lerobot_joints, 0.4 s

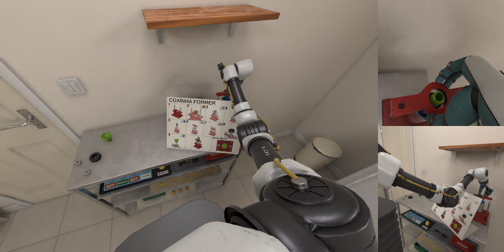R joints 45 35 64 13 -77 33, 581 -571 225, 10 10 -99, 69 -73 0, 49, tips 14 13 124, 24 77 125, 6 78 125, -10 43 56, -22 41 51. Torso joints 447. Base. Head -27 48. Camera 63 -42 698, 59 -30 -75, -45 -89 0
{"j1.pos": 44.7, "j2.pos": 35.0, "j3.pos": 64.0, "j4.pos": 13.4, "j5.pos": -76.5, "j6.pos": 32.6, "grip.pos": 51, "thumb_x.pos": 14.2, "thumb_y.pos": 13.5, "thumb_z.pos": 124.1, "index_x.pos": 23.6, "index_y.pos": 77.5, "index_z.pos": 125.1, "middle_x.pos": 5.5, "middle_y.pos": 78.0, "middle_z.pos": 125.0, "ring_x.pos": -9.7, "ring_y.pos": 43.2, "ring_z.pos": 55.6, "little_x.pos": -21.9, "little_y.pos": 41.3, "little_z.pos": 50.9, "t1.pos": 447.1, "forward.pos": 0.0, "left.pos": 0.0, "turn_left.pos": 0.0, "pan.pos": -27.0, "tilt.pos": 48.0}

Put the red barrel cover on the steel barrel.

{"j1.pos": 43.6, "j2.pos": 34.4, "j3.pos": 64.0, "j4.pos": 11.8, "j5.pos": -75.0, "j6.pos": 32.8, "grip.pos": 36, "thumb_x.pos": 16.1, "thumb_y.pos": 43.4, "thumb_z.pos": 117.2, "index_x.pos": 22.1, "index_y.pos": 62.5, "index_z.pos": 122.4, "middle_x.pos": 5.4, "middle_y.pos": 62.4, "middle_z.pos": 120.9, "ring_x.pos": -9.8, "ring_y.pos": 43.4, "ring_z.pos": 55.4, "little_x.pos": -21.5, "little_y.pos": 41.3, "little_z.pos": 50.9, "t1.pos": 447.1, "forward.pos": 0.0, "left.pos": 0.1, "turn_left.pos": 0.0, "pan.pos": -27.0, "tilt.pos": 48.0}
